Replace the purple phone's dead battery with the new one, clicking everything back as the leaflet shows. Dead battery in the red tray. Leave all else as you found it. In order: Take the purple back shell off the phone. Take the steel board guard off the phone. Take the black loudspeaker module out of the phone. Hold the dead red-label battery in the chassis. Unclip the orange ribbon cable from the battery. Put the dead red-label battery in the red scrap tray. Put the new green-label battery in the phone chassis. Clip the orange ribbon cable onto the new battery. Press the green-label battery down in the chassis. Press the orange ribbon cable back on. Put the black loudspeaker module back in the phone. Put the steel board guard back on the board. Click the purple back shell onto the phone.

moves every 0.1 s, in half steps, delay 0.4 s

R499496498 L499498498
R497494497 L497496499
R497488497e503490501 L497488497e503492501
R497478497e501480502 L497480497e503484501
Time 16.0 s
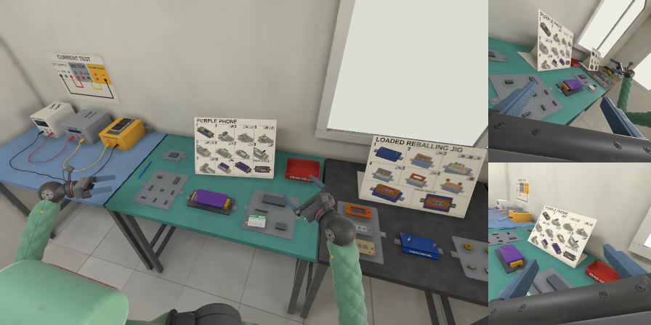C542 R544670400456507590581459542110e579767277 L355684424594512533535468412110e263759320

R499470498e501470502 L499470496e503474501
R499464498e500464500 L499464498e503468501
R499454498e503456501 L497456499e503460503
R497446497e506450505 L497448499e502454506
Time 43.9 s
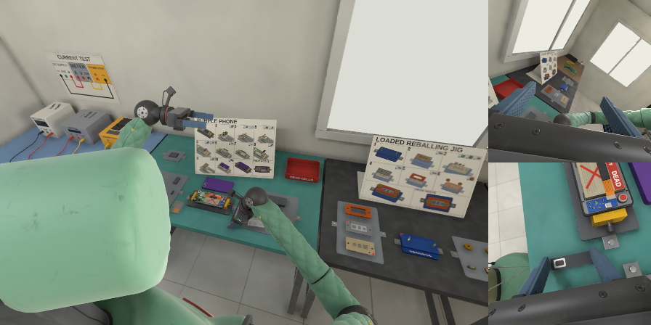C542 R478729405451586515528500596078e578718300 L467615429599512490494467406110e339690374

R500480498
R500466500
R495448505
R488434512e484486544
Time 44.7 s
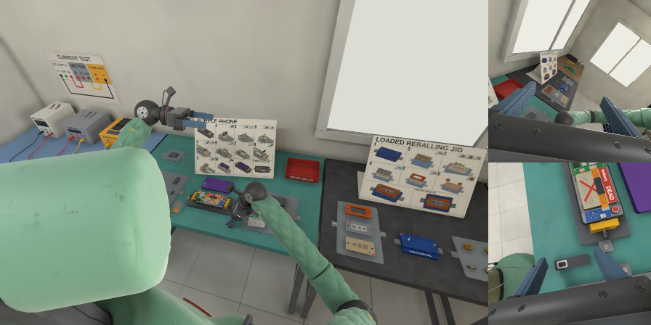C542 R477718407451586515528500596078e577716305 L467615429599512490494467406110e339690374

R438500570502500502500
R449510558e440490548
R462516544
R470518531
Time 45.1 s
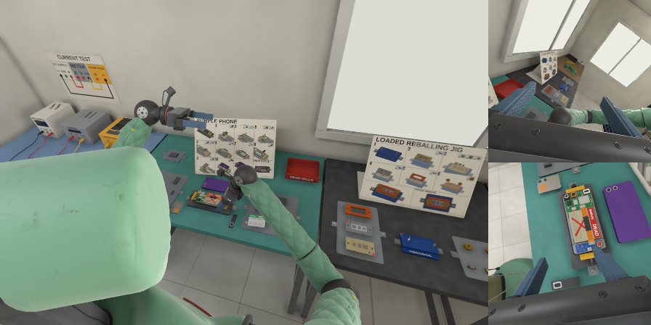C542 R465710420451586514528500596078e565711322 L466615429599512490494467406110e339690374

R482516519
R492512509
R498506502
hold
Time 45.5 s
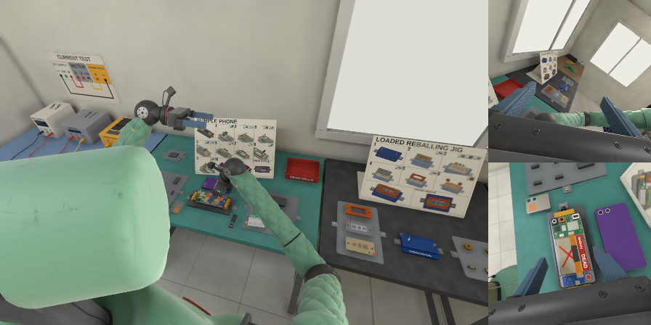C542 R455714431450585515528500596078e556710329 L467615429599512490494467406110e339690374

R502498498
hold
hold
R500502498500500500460
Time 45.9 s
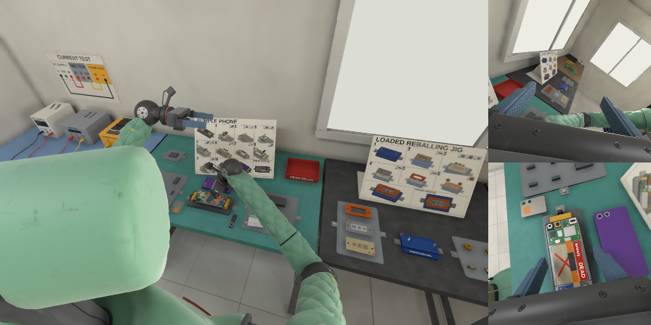C542 R454716433450585515528500596078e555710330 L467615429599512490494467406110e339690374

R500510498500500500460
R500514498500500500460
R502514498500500500472
R502510498
R501506496
hold
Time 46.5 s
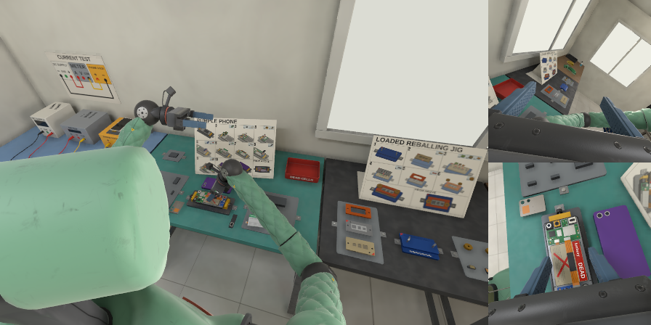C542 R454718433450585515528500596041e555710329 L467615429599512490494467406110e339690374

hold
hold
hold
hold
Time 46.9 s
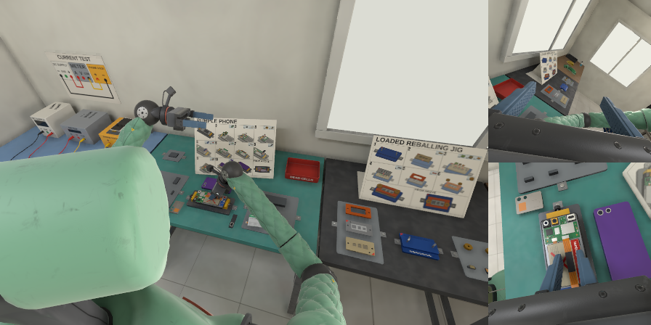C542 R454720433450585515528500596024e555711328 L467615429599512490494467406110e339690374

R500498498500500500476
hold
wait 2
R502496498
R502492498
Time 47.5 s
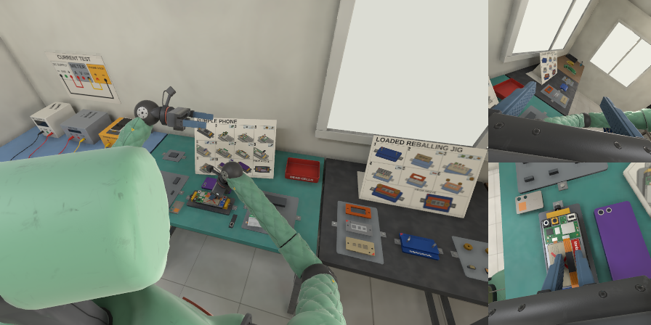C542 R454720433450585515528500596011e555711329 L467615428599512490494467406110e339690374

R502486498
R500478498e490496508
R498476487
R493476472
R489482451
R482492432
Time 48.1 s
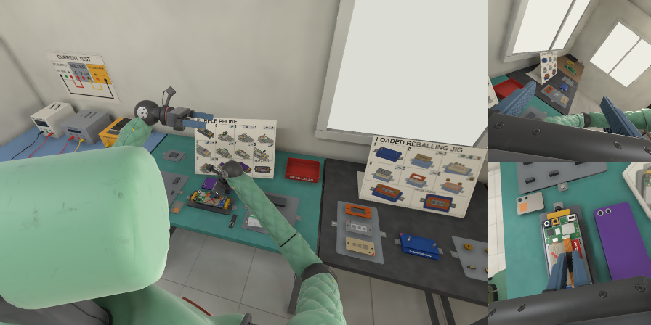C542 R454718433450585515528500596011e555710329 L467615429599512490494467406110e339690374

R478506419e499528461
R477518414e496534453
R479530425e496530455
R484542444e499526461
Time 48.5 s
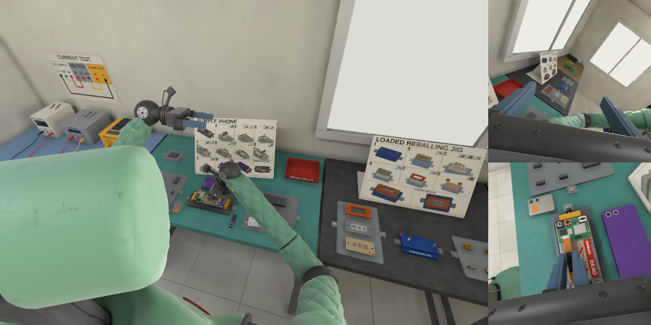C542 R451715423450585515528500596011e556712325 L467615429599512490494467406110e339690374

R492544466e499518471
R497542481
R499528492
R501514496
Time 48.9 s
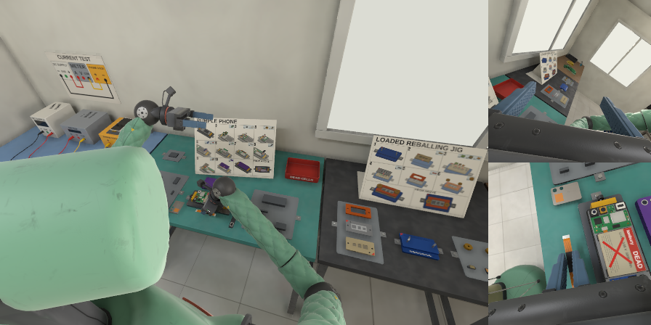C542 R447721408450585515528500596011e556719315 L467615428599512490494468406110e339690374

R500504498
hold
hold
hold
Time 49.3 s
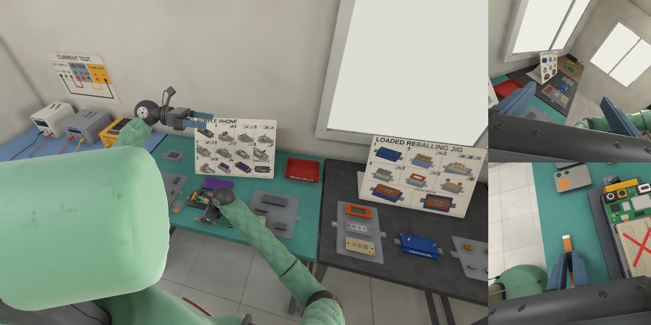C542 R446729406450585515528500596011e557721311 L467615429599512490494467406110e340690374

R500498498500500500540
R500498498500500500540
R500498498500500500540
R500498498500500500540
R500496498500500500525
hold
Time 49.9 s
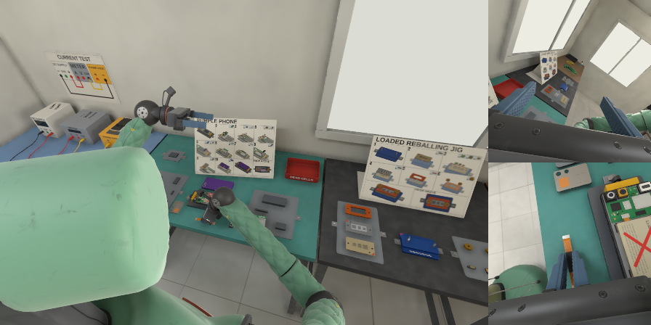C542 R446729406450585515528500596012e557721311 L467615429599512490494467406110e340690374

hold
hold
R500494498
R500490498
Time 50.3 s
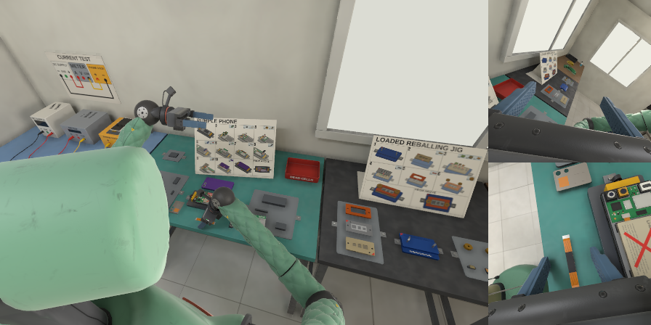C542 R446729406450585515528500596068e557721311 L467615429599512490494467406110e339690374

R502478498
R502466500
R505452507
R509438520e491482537
R514434545e489472549
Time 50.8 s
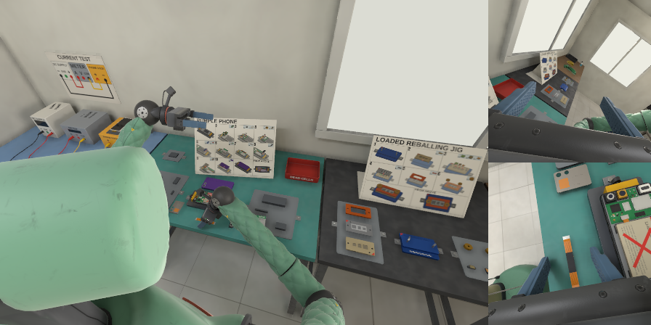C542 R446727406450585515528500596068e557721312 L467615429599512490494467406110e339690374

R522446569e489464559
R527466584e491462559
R526494580e492470545
R521516563e491482529
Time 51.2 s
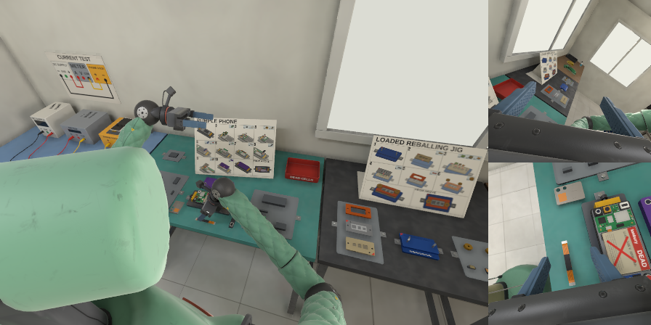C542 R448716411450585515528500596068e556717319 L467615429599512490494467406110e339690374

R514530537
R507534516
R504528503
R500520498
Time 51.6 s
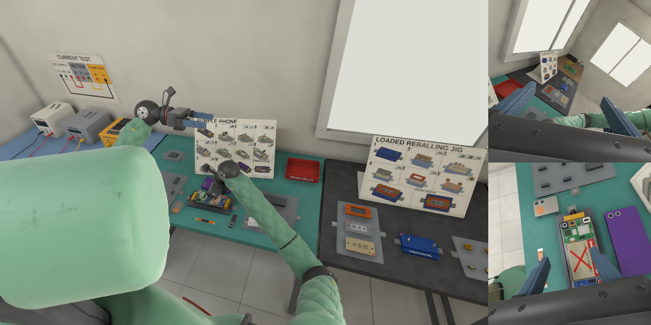C542 R453714429450585514528501596068e555711328 L467615429599512490494467406110e339690374

R500510498
R502504498
hold
hold
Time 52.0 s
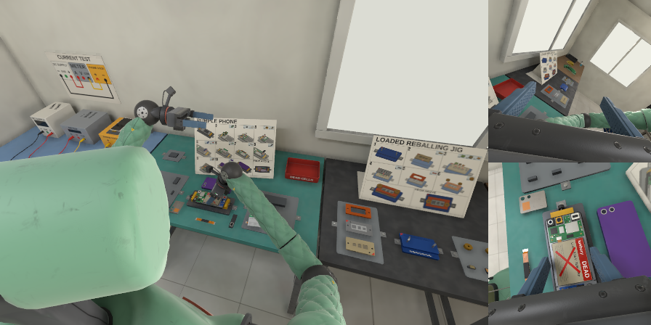C542 R454720431450585515528500596068e555712327 L467615428599512490494468406110e339690374

R501498496500500500460
R501498496500500500460
R500498498500500500460
R500498498500500500460
R500496498500500500490
R500494498500500500490
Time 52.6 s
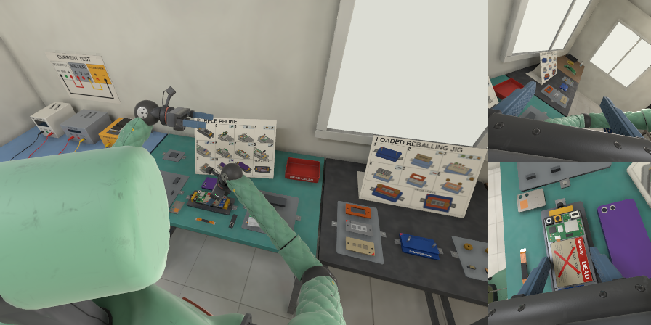C542 R454721431450585515528500596068e555712327 L467615429599512490494467406110e339690374

R500488498500500500490
R500480498
R504476499
R518472503
R536468513502504500500
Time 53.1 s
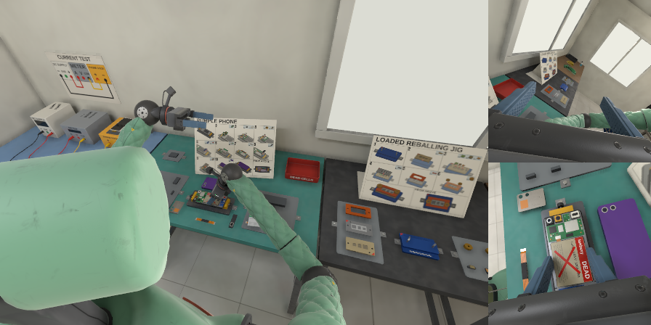C542 R454721431450585515528500596057e555712327 L467615429599512490494467406110e339690374

R559472523502512500500e518490503
R579476533500520502500e523492496
R591482537500528502500e528494493
R600484543500534500500e532494492
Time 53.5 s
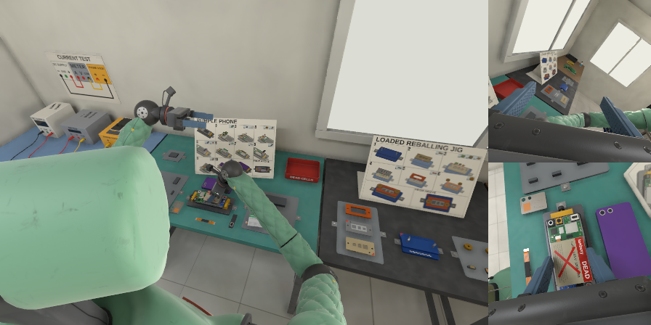C542 R456716432450585515529500596057e557709329 L466615429599512490494467406110e339690374

R602488543500536498500e528494491
R602490543500538498500e526494492
R600492541502538500500e524494492
R598492540502538500500e519494493
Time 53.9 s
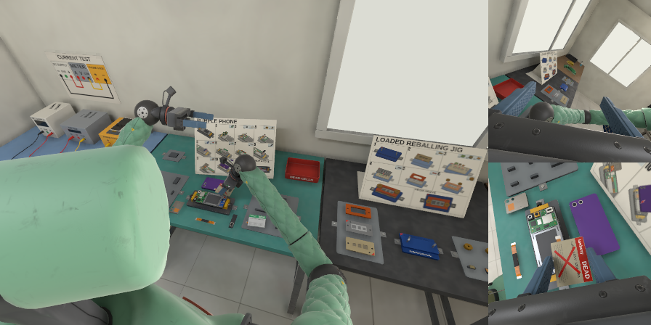C542 R474712440453585523544500590057e564708326 L467615429599512490494467406110e339690374

R600494541500540498500e517492497
R598496540500540498500e512494500
R598496540502538500500
R597496538502538500500
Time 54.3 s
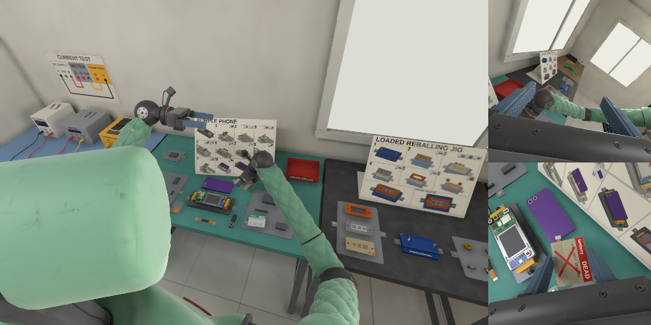C542 R495710449461585535567500574057e571707323 L467615429599512490494467406110e339690373

R601498539500540500500
R601498539500540498500e504488513
R601498539500538498500e499488514
R602498541500538498500e501486518
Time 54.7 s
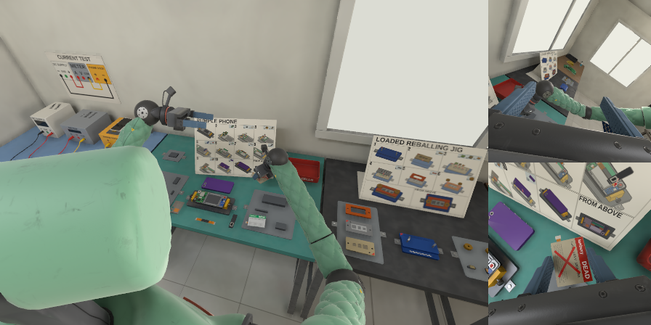C542 R516710458472585545586500552057e575706322 L467615429599512490494467406110e339690373

R604500541502538500500e502482521
R603502539502536500500e518470522
R594504533500530498500e533458522
R580504529500522498500e524464523
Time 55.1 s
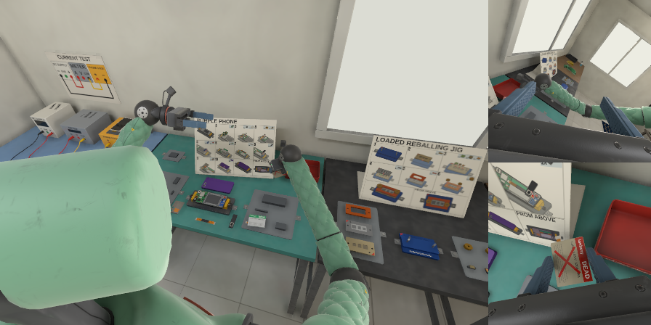C542 R538711467487585551597500525057e577704324 L467615429599512490494467406110e339690373

R563506522500514500500
R544506516500508500500
R527508507
R514508503
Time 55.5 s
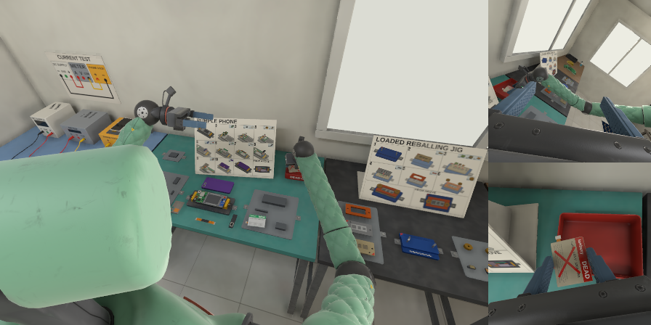C542 R559712475500585552600499501057e583698326 L467615429599512490494467406110e339690373

R506502499
hold
hold
hold
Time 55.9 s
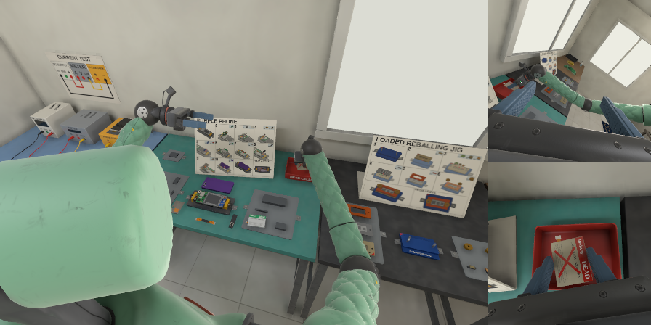C542 R568714479503585552600500496057e583696328 L467615429599512490494467406110e339690373

R502508500
R502520502
R500528500
R500532498
R501534496
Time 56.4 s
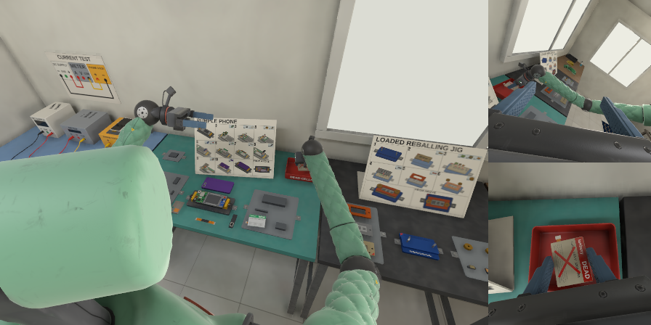C542 R568715479503585552600500496057e583696328 L467615429599512490494467406110e339690373

R501530496
R501522496
R500516498502498500500
R502510498
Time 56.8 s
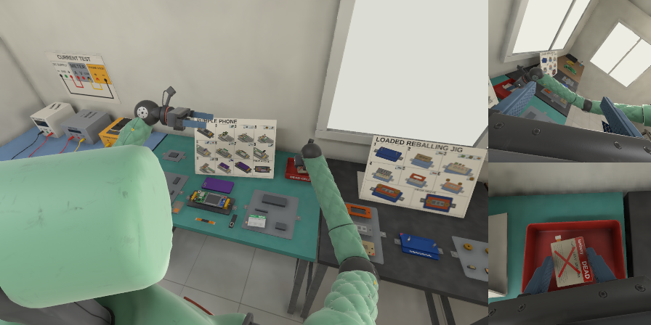C542 R568722480503585552600500496057e582698326 L467615429599512490494467406110e339690373

R502506498
hold
hold
R500498498500502500512
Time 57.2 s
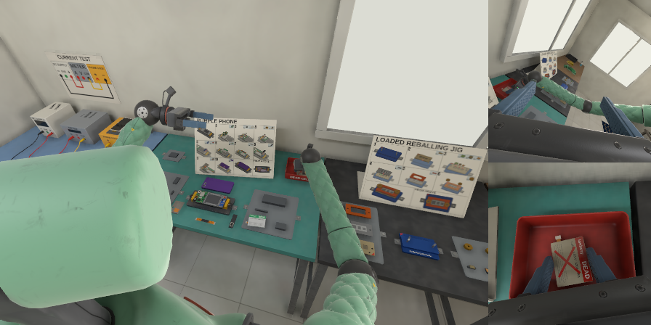C542 R568727479502585553600500497057e582699325 L467615429599512490494467406110e339690373

hold
R500498498500500500500
hold
R503494496
R501490496
